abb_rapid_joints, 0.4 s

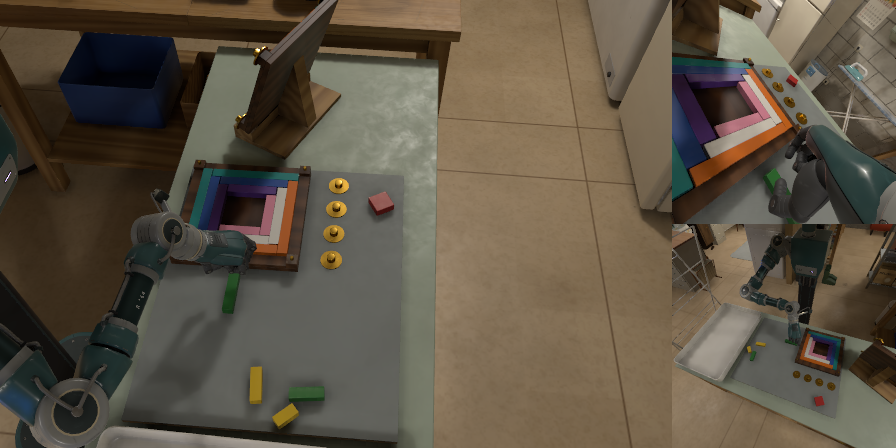R joints 51 26 -81 114 24 -74 59, 446 87 64, 0 2 -100, 88 47 1, 18, tips 17 24 106, 17 70 108, 7 43 74, -10 40 66, -21 39 60. Torso joints 732. Base. Camera 736 -572 1144, -7 59 -81, 99 11 -1
MoveAbsJ [51.1,25.7,-80.6,114.1,23.9,-74.0,58.6], vmax, fine, tool0;
g_MoveTo 17.7;
Set_thumb [16.9,24.0,106.2];
Set_index [17.1,70.1,107.8];
Set_middle [6.6,43.2,73.8];
Set_ring [-9.6,40.1,65.7];
Set_little [-21.3,39.2,59.6];
Set_torso [731.9];
Set_base [0.0,0.0,0.0];

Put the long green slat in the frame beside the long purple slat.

MoveAbsJ [46.5,25.0,-79.8,114.0,14.7,-84.4,73.0], vmax, fine, tool0;
g_MoveTo 17.8;
Set_thumb [16.8,23.9,106.1];
Set_index [17.2,70.4,107.8];
Set_middle [6.6,43.2,73.9];
Set_ring [-9.7,40.0,65.3];
Set_little [-20.8,38.9,59.1];
Set_base [-0.1,0.1,0.0];
